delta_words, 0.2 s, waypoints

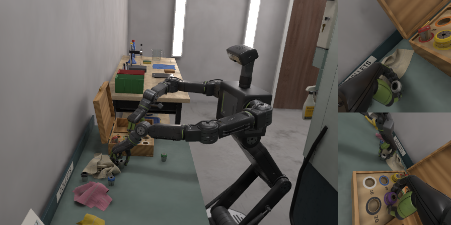R -134 708 1541, -1 100 0, -67 -1 -74, 37, tips 15 19 124, 24 72 126, 6 72 125, -10 42 58, -22 40 53. L -187 761 1306, -1 100 0, 100 1 -5, 24, tips 14 -22 124, 24 -61 125, 6 -61 125, -10 -42 56, -22 -41 51. Base. Camera 792, 2 35 94, 100 -7 0

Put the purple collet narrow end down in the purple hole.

R up 6 close 1t500502500i500501500m501501500r500499504l500499503 L right 0 close 15t501487498i499507498m500505498r500500501l501501501
